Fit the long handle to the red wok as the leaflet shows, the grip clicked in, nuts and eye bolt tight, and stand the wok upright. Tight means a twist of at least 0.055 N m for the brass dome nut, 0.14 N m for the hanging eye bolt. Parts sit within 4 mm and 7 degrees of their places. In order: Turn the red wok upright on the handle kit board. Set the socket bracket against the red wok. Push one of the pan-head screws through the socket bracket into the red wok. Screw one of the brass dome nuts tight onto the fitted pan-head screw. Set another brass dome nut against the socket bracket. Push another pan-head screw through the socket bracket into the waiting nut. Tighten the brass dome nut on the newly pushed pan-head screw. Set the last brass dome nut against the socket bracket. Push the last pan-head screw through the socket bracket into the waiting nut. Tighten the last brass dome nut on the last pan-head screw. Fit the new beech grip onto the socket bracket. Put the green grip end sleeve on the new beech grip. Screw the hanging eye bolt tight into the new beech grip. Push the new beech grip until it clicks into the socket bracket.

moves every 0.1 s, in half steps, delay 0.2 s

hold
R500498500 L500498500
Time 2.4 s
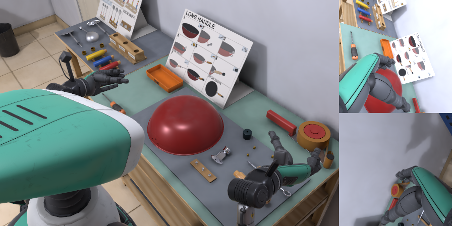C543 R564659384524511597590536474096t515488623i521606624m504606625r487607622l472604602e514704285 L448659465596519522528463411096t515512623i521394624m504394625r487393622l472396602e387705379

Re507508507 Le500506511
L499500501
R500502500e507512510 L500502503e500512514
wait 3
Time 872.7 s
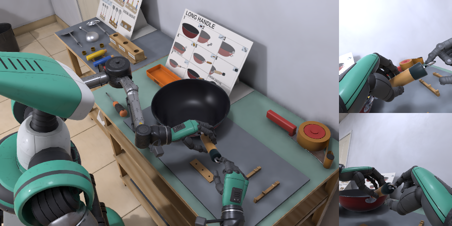C543 R521705403475531592543419539018t515524624i515570626m507544574r490540566l478539560e447738339 L516706428570572494432562461024t515475625i521437625m504435625r487434621l473439609e436680502

hold
Ri502482496
Ri502481496 Lt508458482m500508497
hold
Ri502480495
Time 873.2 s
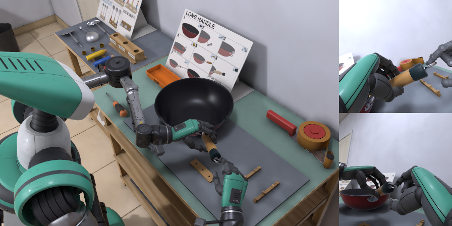C543 R521706403475531592543419539019t515524624i515573626m507544574r490540566l478539560e447739339 L516706429569572494432562461024t514476625i522438625m504436625r487434621l473439609e436680502

hold
Ri502479494
Ri503479494
Ri503479494
Ri503479494
hold
Ri503479494
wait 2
Ri503478494
hold
Lt509457481r501503500
Lt505458482i499518493m500509496r500504499
hold
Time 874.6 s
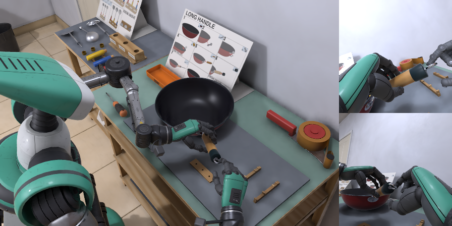C543 R521706403475531592543419539018t515524624i514570625m507544574r490540566l478539560e447738339 L516706428569572494432562461025t514476625i522438625m504436625r487434621l473439609e436680502

hold
L503482506
hold
Ri503481495
Ri499510503
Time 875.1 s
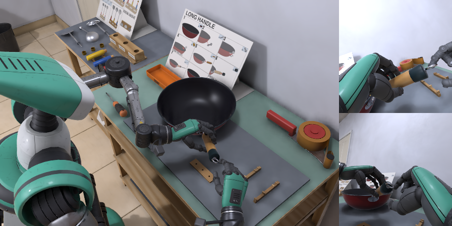C543 R521706403475531592543419540012t515524624i516558623m507544574r490540566l478539560e447738339 L516704429570571494433563460024t513476624i522438625m504435625r487434621l473439609e436680502

Ri497518505
Ri498517504
Ri499509502
Lt508459483r501505499
R500498500
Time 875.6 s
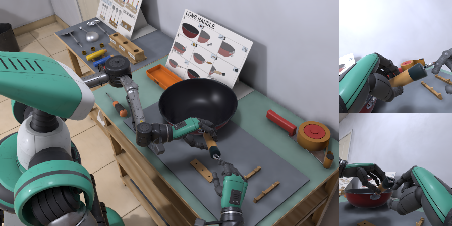C543 R520707403475532591543419540016t515524624i515567625m507544574r490540566l478539560e446739339 L517704429570571494433563460024t513475624i522437625m504435625r487434621l473439609e436679502

hold
hold
hold
hold
hold
hold
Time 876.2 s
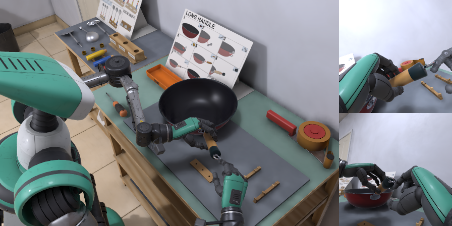C543 R520707403475532591543419540017t515524624i515569625m507544574r490540566l478539560e447739339 L517704429570571494433563460024t514475624i523437625m504434625r488433622l473439609e436679502

hold
hold
Lt508460483i497520492r500506498
hold
hold
hold
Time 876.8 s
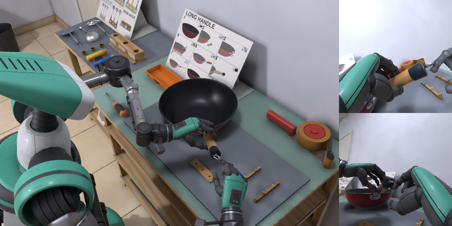C543 R520707403475532591543419540017t515524624i515569625m507544574r490540566l478539560e447739339 L517704429570571494433563460024t514475624i521437625m504434625r487434621l473439609e436679502

hold
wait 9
L499498501496496498500
L499498501493494498500
L499498501492494500500
L499498501492494500500
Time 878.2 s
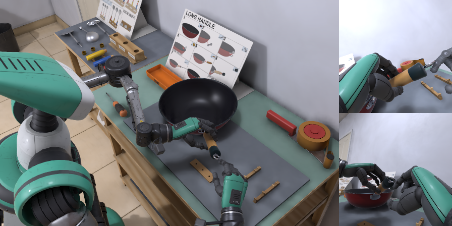C543 R520707403475532591543419540017t515524624i515569625m507544574r490540566l478539560e447739339 L517704429571571494434563460024t513475624i519437625m504434625r487434621l473439609e436679502

L499498501490494498500
L499500501490494498500
hold
hold
L497498503t512460483i501519492m500512495r501507498l499501500
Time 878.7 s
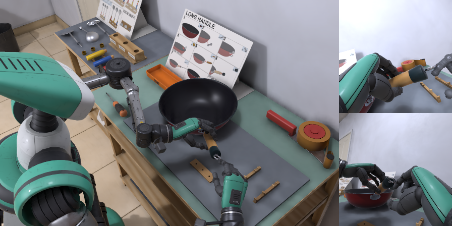C543 R520707403475532591543419540017t515524624i515569625m507544574r490540566l478539560e447739339 L517704429571570492436560453025t511475624i519437625m504434625r487432621l473438609e436681501

hold
hold
Lt512460483l497501500
hold
R499498501
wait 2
Lt513459483i498518493l497500500
hold
